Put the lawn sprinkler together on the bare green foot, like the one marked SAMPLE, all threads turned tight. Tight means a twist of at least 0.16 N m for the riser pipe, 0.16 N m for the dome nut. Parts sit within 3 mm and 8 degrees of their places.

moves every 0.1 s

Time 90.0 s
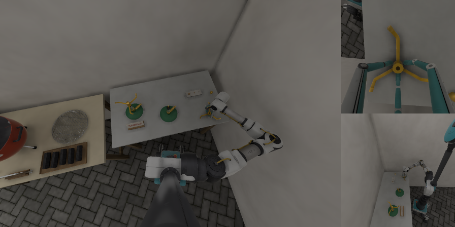C569 R590754345500600500523500597032t500478700i519511700m481511700e635669265

Rt500501500i499499500m501499500
Rt500501500i499499500m501499500
Rt500507499i493496498m507496498
Rt500502500i498499500m502499500
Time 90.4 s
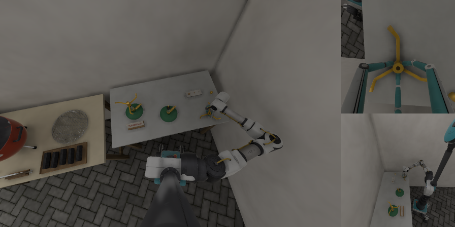C569 R590754345500600500523500597028t500479699i517510699m482510699e635669265

Rt500502499i498499499m503499499
Rt500506498i493496498m508495498
Rt500509497i488493496m512493496
R499491499
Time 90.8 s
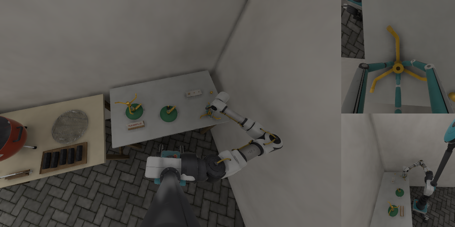C569 R590754345500600500523500597026t500480698i516509699m483510699e635669265

R499479499
R493464499500498500500i489495496m512493496
R482452500500494500500
R470448500500489500500
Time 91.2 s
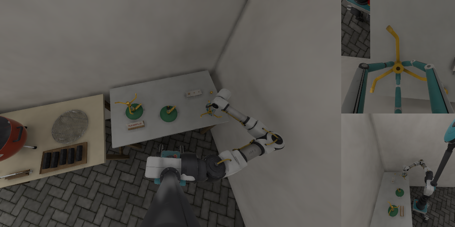C569 R587742345500600500519500598026t500480698i516509699m483510699e635667266

R461448500500486500500
R455452499500484500500e490489526
R451455499500483500500e487489530
R448458499500483500500e484490533
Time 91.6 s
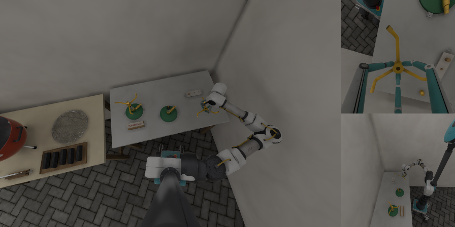C569 R571725345500600501500499600026t500480698i516509699m483510699e632663275

R446461499499484500500e480490537
R443465499499484500500e477490539
R441469500499485500500e473490541
R440471500500485500500
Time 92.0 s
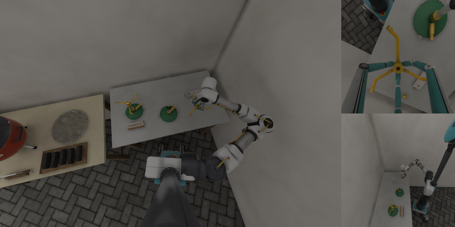C569 R552714346500600500481500598026t500480698i516509699m483510699e624660289

R439473499500486500500e467482540
R439474499500486500500e468476536
R439475499500486500500e463476536
R438477499500486501500e461474533
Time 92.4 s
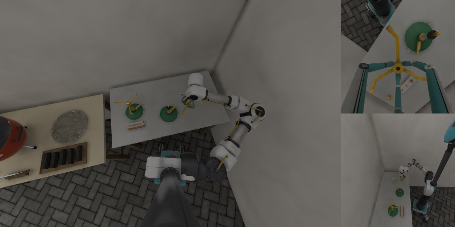C569 R531705347501600500464500593026t500480698i516509699m483510699e612652304

R437480499500485500500e459472531
R437483499500484500500e454475530
R435487499500482500500m512492496e452485529
R436495499500482501500e450495527
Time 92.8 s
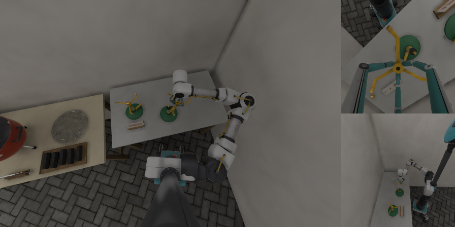C569 R509700347501600500447500584026t500480698i516509699m483510699e596643316

R438506499500481501500
R451513499500485501500
R470514499
R488509499
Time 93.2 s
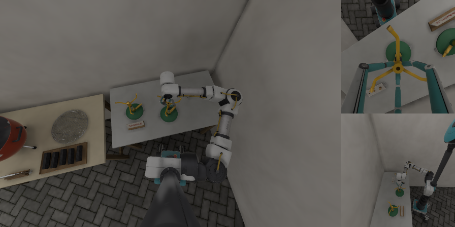C569 R495704348500600500434501575026t500480698i516509699m483509699e582645323

R498504499501499501500
hold
hold
hold
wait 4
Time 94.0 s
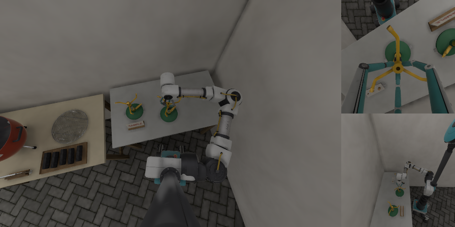C569 R495705348500600500433500575026t500480698i516509699m483509699e582646324

R498500499501500499500
R498502499
R498504498
R499506498501500500500
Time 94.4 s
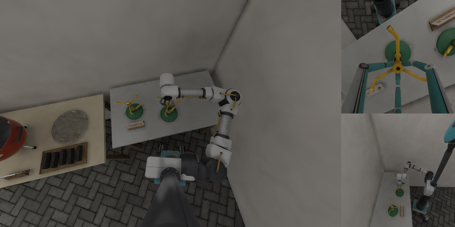C569 R494706348500600501433499575026t500480698i516509699m483509699e582646324

R499506499
R499506499
R499506499
R499506499
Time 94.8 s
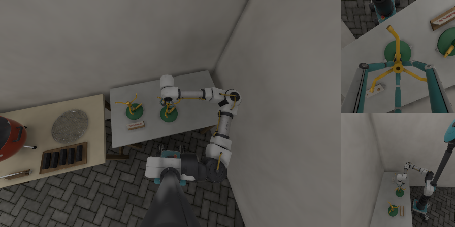C569 R494708348500600502433499574026t500480698i516509699m483509699e582648324

R499506499
R499506499
R499506499
R499506499
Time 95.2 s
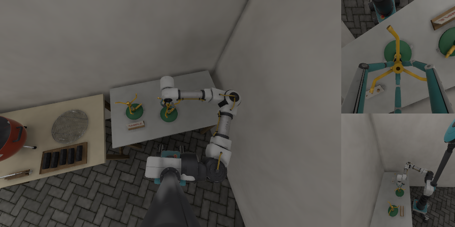C569 R494711348500600502433499575026t500480698i516509699m483509699e582649324

R499506499
R499506499
R499505499
R499505499t500507499i489496497m513493495
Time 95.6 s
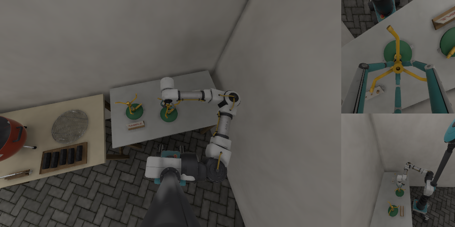C569 R494714348500600502433499575026t500480698i516509699m483509699e582651324

R499506499
R499506499
R499506498
R499506498
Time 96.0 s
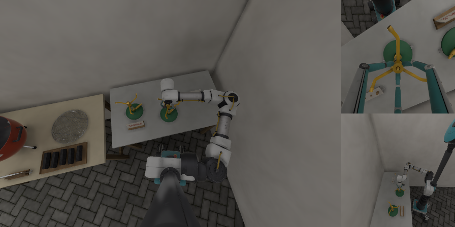C569 R495716348500600502433499575026t500480699i516510699m483509699e582652324

R499506499
R499505499
hold
hold
R499499499
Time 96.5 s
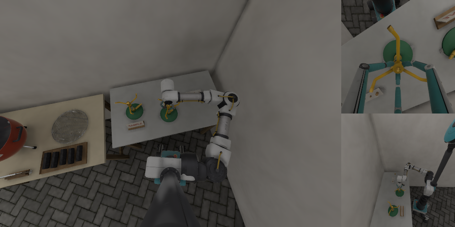C569 R495717348500600502433499575026t500480699i516510699m483509699e583653324

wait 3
R499499499
Ri490494497
hold
hold
Ri490495497
R499500499t500503499i495498499m506497498
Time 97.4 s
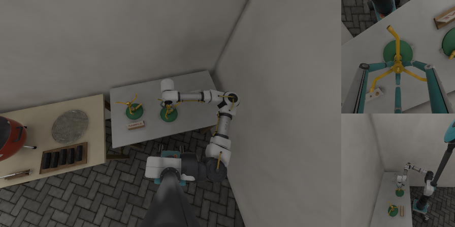C569 R495717348500600502433499575026t500480699i516509699m483510699e583653324

R498501499500499499500t500499500i500501500m499500500
R498500499500498499500i501500500m499500500
R499498499501498500500t500498500i501501500m499501500
R499486498502498503500t500498500i502501500m499501500
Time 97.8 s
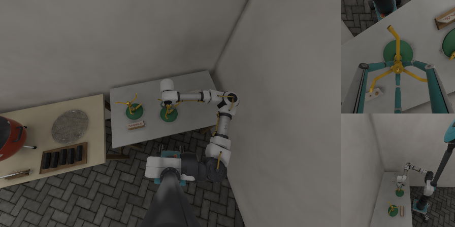C569 R495717348501600502432499573030t500478699i518510699m481510699e582653324

R502473499504499506500t500497500i503502500m498502500
R510463502507498510500t500492500i508505500m493504500
R522462507510497513500t500492500i508504500m493504500
R537472515512494515500
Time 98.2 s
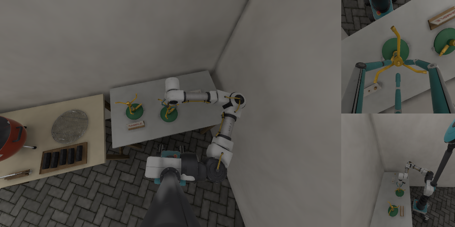C569 R497707349490599509431487571046t500470699i525515699m475514699e592651319

R548484521513493515500i502501500
R555496525514492511500
R557502526515493506500
R556507526515494500500e545512456
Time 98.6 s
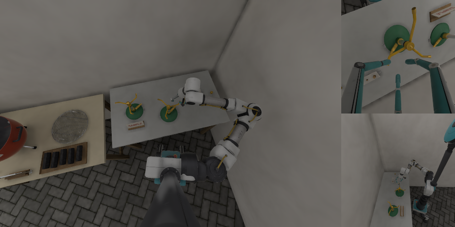C569 R514703358475594524429465561049t500469699i527515699m473515699e613656303

R555510527515495495500e536509461
R554513527515496491500e530508465
R553516526515497488500
R552517526515498486500
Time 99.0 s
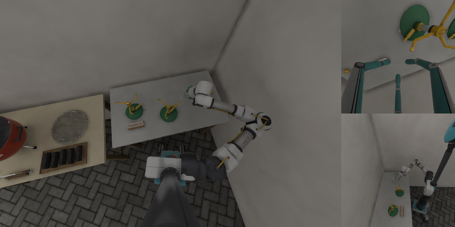C569 R534708368481590539422462550049t500469699i527515699m473515699e623659291

R552518526515498484500
R552519526515499483500
R552520526514499482500
R551520526512499482500
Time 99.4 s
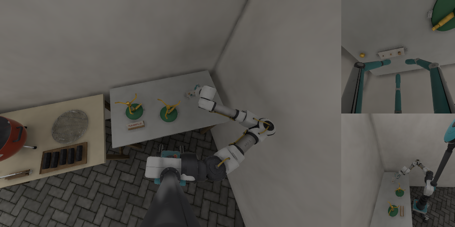C569 R554714378497584554414471542049t500469699i527515699m473515699e627663284

R551520526509498483500e508507485
R552520527505498485500e507503487
R552521528500497487500
R552521529493496490500
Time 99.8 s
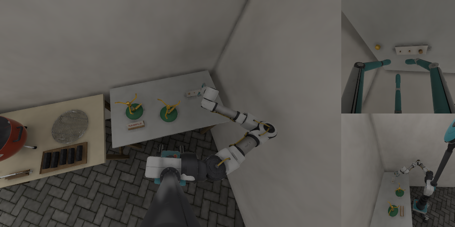C569 R574722388511580559409485538049t500469699i527515699m473515699e629665280

R551521529487495493500
R549520529483494496500
R547520528481493498500
R543520526479493500500
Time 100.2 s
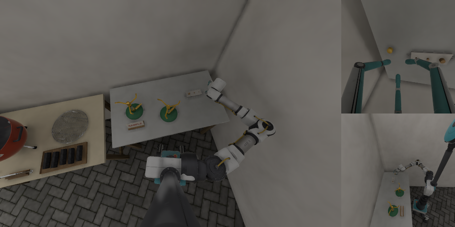C569 R590729396513588546406496534049t500469699i527515699m473515699e627664285

R538522524479493501500
R530524520479494502500
R521526515480494502500
R511520508485496502500
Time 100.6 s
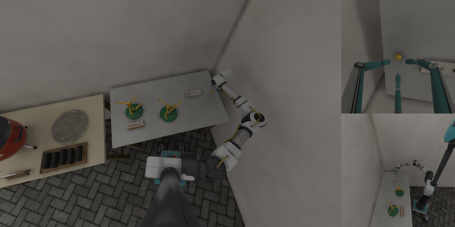C569 R604740403507598520403501526049t500469699i527515699m473515699e617664298

R504512503491498501500
R501504499
R500500498499500500500
hold
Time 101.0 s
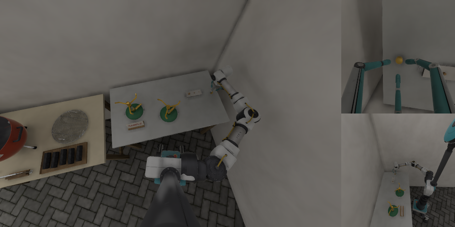C569 R605744403505599512403502524049t500469699i527515699m473515699e613664302

R499499499
hold
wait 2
R499505499t500501500i499499500m501500500e498501502
R499513498t500505499i493496499m507496499e498504501
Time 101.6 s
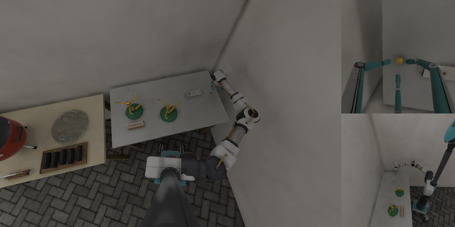C569 R605744403505599512403502524049t500469699i527515699m473515699e613664302

R499522498t500502500i499499500m501499500
R499526498t500502500i497499500m502499500
R499524498t500500501i502501501m498501501
R499517498
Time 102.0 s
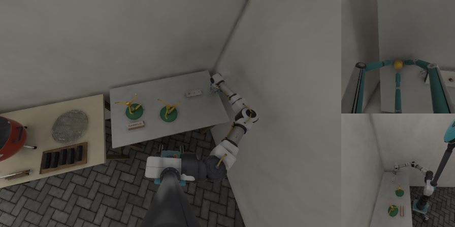C569 R605753403505599512403502524042t500472699i523513699m476514699e612667302

R499508499
hold
R499499499
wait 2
Rt500506500i495497500m505497500
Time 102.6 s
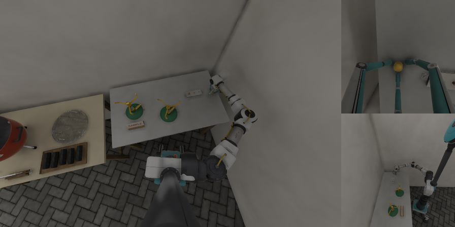C569 R605755403505599512403502524043t500472700i524514700m475514700e611669303

Rt500511500i490495500m510495500
Rt500504499i494497499m505497499
Rt500508498i489494497m511494497
Rt500509497i489494496m511493496
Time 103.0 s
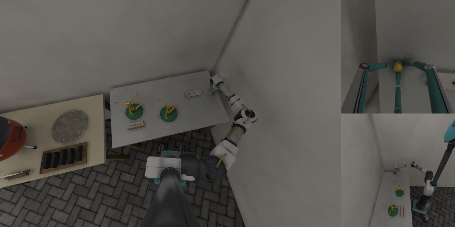C569 R605755403505599512403502524024t500481699i515509699m484509699e611669302

Rt500509498i490494497m511494497
R499491499501500500500i490494497m511494497
R498478498503500500500t500508498
R492466494507498499500i489494496m511493496
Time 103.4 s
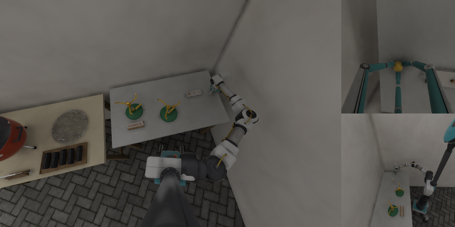C569 R605752402505599514403501524023t500482699i515509699m484510699e612668301

R481458487512495498500i488494496
R471460480516493496500t500508498e532488466
R463465476518491495500m512493496
R458472473518490495500
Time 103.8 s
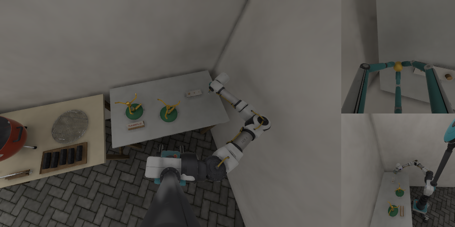C569 R596738398509594533401504516023t500482699i515509699m484509699e623664290

R456477472518489495500
R453478471517489495500
R450477470516488496500
R448475470512488498500
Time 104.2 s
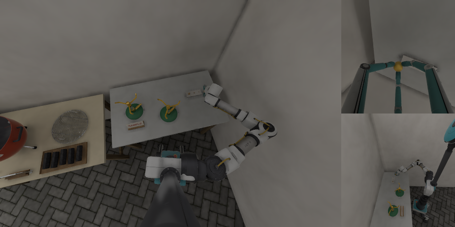C569 R579730390509585552400508503023t500482699i515509699m484509699e628664281

R448474470507488500500
R448472472502489503500e502493498
R449472473498489505500e500489502
R449471473494489507500e498485506
